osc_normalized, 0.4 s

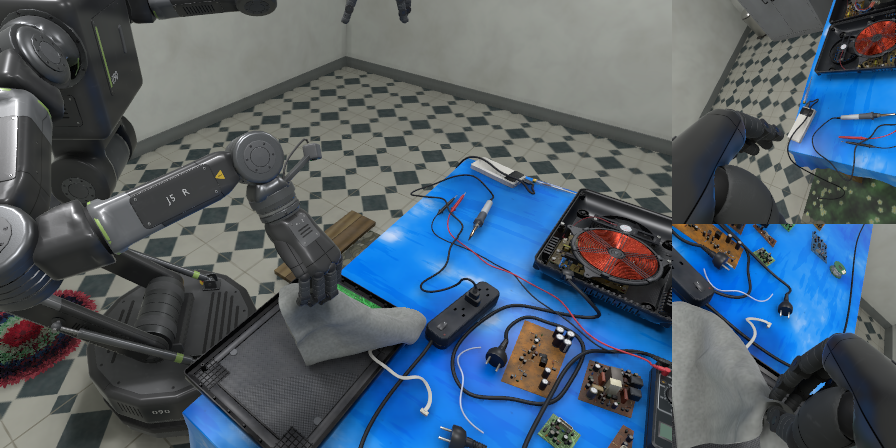R 442 -452 168, -5 5 -100, 71 -70 -7, 2, tips 17 41 122, 21 58 125, 3 58 125, -12 53 122, -28 55 109. L 600 -4 447, -1 0 -100, -100 0 1, 96, tips 15 12 123, 21 -106 124, 4 -106 125, -13 -107 122, -28 -104 102. Camera 428 -914 667, 8 77 -63, 99 -10 0

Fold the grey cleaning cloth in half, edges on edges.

[-0.232, 0.003, -0.167, -0.001, -0.003, -0.013, 1.00, 0.000, 0.000, 0.000, 0.000, 0.000, 0.000, 0.000, 0.000, 0.000, 0.000, 0.000, 0.000, 0.000, 0.000, 0.000, 0.000, 0.000, 0.000, 0.000, 0.000, 0.000, -1.00, 0.000, 0.000, 0.000, 0.000, 0.000, 0.000, 0.000, 0.000, 0.000, 0.000, 0.000, 0.000, 0.000, 0.000, 0.000]
